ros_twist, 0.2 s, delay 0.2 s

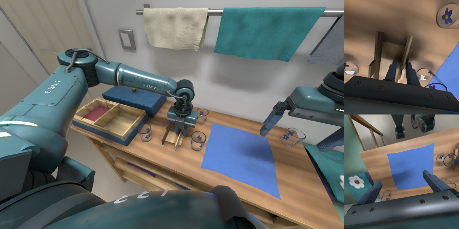R 376 -179 202, 0 0 -100, 0 100 0, 110. L 425 118 31, 0 0 -100, 6 -100 0, 24. Base. Head 22 42. Camera 107 31 432, 69 28 -67, 38 -93 0

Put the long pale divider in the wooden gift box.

right_twist: {linear: {x: 0.000, y: 0.000, z: 0.000}, angular: {x: 0.00, y: 0.00, z: 0.00}}
right_gripper: {position: 0.110}
left_twist: {linear: {x: -0.002, y: -0.002, z: 0.000}, angular: {x: -0.01, y: 0.02, z: 0.00}}
left_gripper: {position: 0.021}
cmd_vel: {linear: {x: 0.000, y: 0.000}, angular: {z: 0.00}}
head: {pan: 0.00, tilt: 0.00}
